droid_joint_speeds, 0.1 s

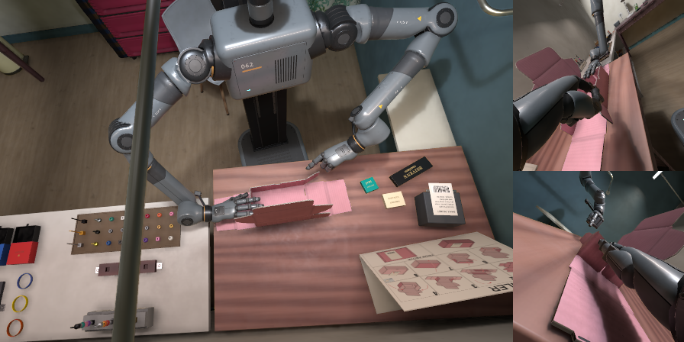R joints 48 72 -106 89 20 55 23, 441 -200 794, 12 58 -80, 7 80 59, 28, tips 58 103 74, 34 144 95, 6 152 102, -22 144 97. L joints 10 87 -41 140 101 -26 -44, 363 132 883, 5 -27 -96, -23 93 -28, 0, tips 35 -77 95, 29 -107 123, 6 -40 65, -13 -37 59. Torso joints 673. Base. Camera 692 -101 1858, -35 -2 -94, 22 97 -10

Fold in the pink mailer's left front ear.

[0.00, 0.00, 0.00, 0.00, 0.00, 0.00, 0.00, 0.86, 0.000, 0.000, 0.000, 0.000, 0.000, 0.000, 0.000, 0.000, 0.000, 0.000, 0.000, 0.000, -0.52, -0.27, 0.01, -0.35, 0.42, 0.19, -0.93, 1.00, 0.000, 0.000, 0.000, 0.000, 0.000, 0.000, 0.000, 0.000, 0.000, 0.000, 0.000, 0.000, 0.001, 0.000, 0.000, 0.00]
